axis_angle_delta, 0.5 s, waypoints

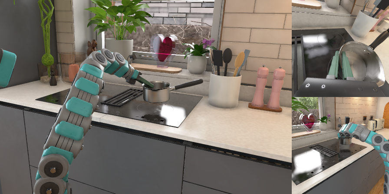R 646 -94 996, 70 -48 -53, -47 -87 16, 9. Camera -471 -551 1291, 88 38 -28, 40 -92 3

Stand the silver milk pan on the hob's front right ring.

position: 0.4 0.1 -3.7; rotation: 0.25 0.97 0.01 1.9; gripper: 0.0
